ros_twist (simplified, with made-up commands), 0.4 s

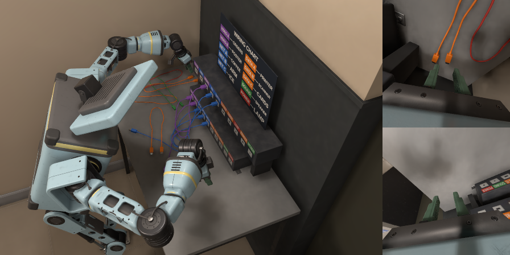R 516 -203 193, 35 1 -94, 1 100 1, 34. L 557 637 68, 37 3 -93, -38 92 -12, 34. Base. Camera 320 -1017 1388, 10 67 -74, 99 -14 1

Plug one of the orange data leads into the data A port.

right_twist: {linear: {x: 0.000, y: 0.000, z: 0.000}, angular: {x: 0.00, y: 0.00, z: 0.00}}
right_gripper: {position: 0.034}
left_twist: {linear: {x: 0.004, y: -0.004, z: -0.094}, angular: {x: 0.00, y: 0.00, z: 0.00}}
left_gripper: {position: 0.026}
cmd_vel: {linear: {x: 0.000, y: 0.000}, angular: {z: 0.000}}
